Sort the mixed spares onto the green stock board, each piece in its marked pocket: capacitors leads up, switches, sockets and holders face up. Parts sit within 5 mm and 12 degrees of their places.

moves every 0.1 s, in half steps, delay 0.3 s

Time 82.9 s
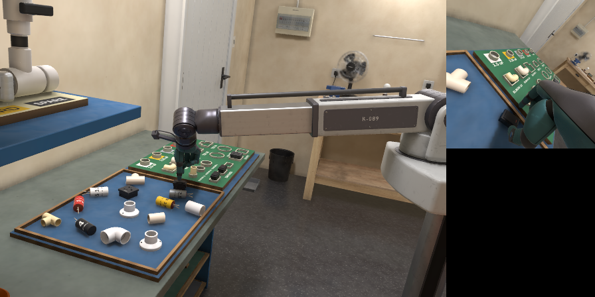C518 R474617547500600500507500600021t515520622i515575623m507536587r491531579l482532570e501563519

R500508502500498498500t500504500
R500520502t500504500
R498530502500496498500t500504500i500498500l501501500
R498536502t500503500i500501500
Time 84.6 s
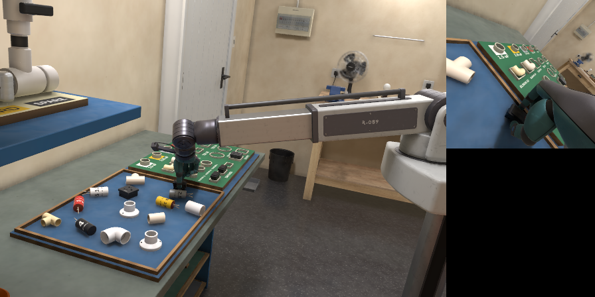C518 R474626547501600500505500600007t515528622i515565622m507537587r491532578l482532570e500570520

Rt500503499m500499500l501500500
Rt501508498i501492499m500498497r500499497l501500498
Rt501514496i501489498m500498496r500499496l502499496
R500488500t501512496m500498496r500499496
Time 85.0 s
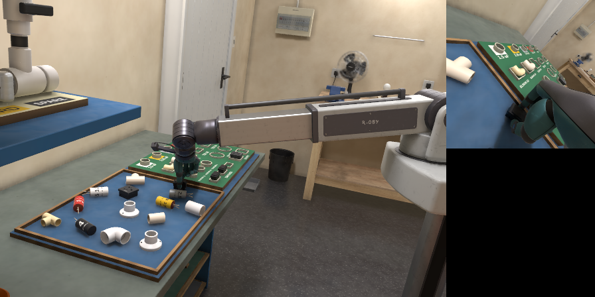C518 R474626547501600500505500600006t515531622i515566623m507537587r491532578l482532570e500570520

R500474502t501514495i501488497m500498496r500499496l502499496
R506454509500494500500m500498496r500499496l501499496
R512438518500488500500m500499496r500499496l501499496
R523434532500478500500t502512496m500499496r500499496l501500496
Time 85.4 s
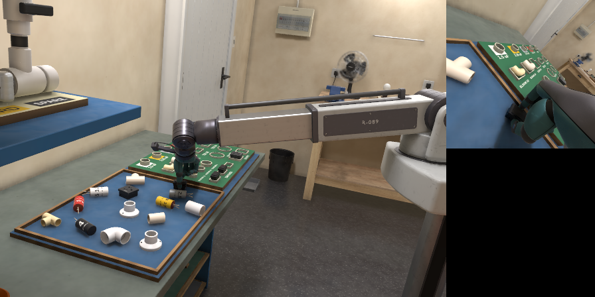C518 R474625547501600500505500600002t515532622i516563622m507535583r491531575l483531567e500570519

R534442546500468500500m500499496r500499496l501500497
R544458556500462500500m500499496r500499496l501500497
R547472562500458502500m500499496r500499496l500500498
R550484565500456502500
